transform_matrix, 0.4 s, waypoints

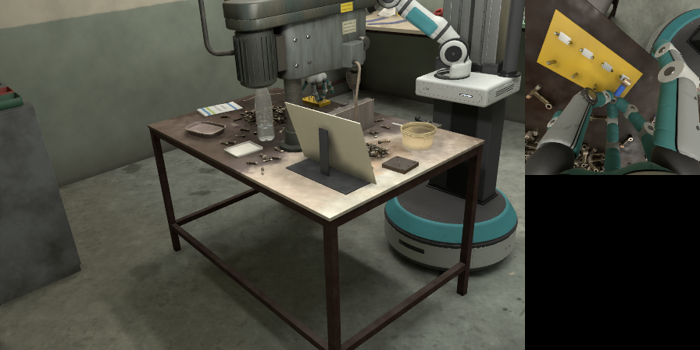R 348 -526 41, -11 0 -99, 37 93 -4, 6, tips 0 -11 147, 89 -29 145, 7 10 147, -6 9 146, -89 -29 145. Base. Camera 1956 1125 728, -54 -73 -42, -77 63 -9
matrix: -0.924 0.367 -0.110 0.348 0.369 0.930 0.003 -0.526 0.103 -0.038 -0.994 0.041; gripper: 0.006; thumb: 0.000 -0.011 0.147; index: 0.089 -0.029 0.145; middle: 0.007 0.010 0.147; ring: -0.006 0.009 0.146; little: -0.089 -0.029 0.145
base: 0.000 0.000 0.000

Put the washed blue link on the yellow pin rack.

matrix: -0.927 0.367 -0.075 0.347 0.368 0.930 0.001 -0.526 0.070 -0.027 -0.997 0.028; gripper: 0.000; thumb: 0.000 0.002 0.140; middle: 0.000 0.000 0.140; ring: 0.000 0.002 0.141
